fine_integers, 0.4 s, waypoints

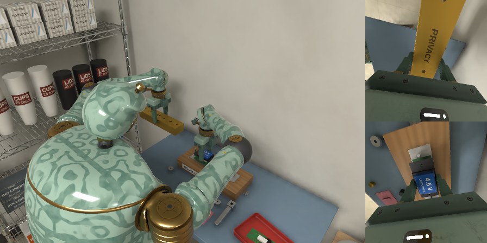R 549 15 934, -1 0 -100, 100 -1 -1, 49. L 539 286 1024, 0 1 -100, 100 0 0, 60. Base. Camera -195 -528 1714, 62 56 -55, 67 -74 -1
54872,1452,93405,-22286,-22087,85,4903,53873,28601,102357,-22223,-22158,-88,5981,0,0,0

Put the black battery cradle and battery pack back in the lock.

54825,1453,92712,-22286,-22084,83,4314,53844,28586,102504,-22214,-22180,-109,4948,-4,-16,-1
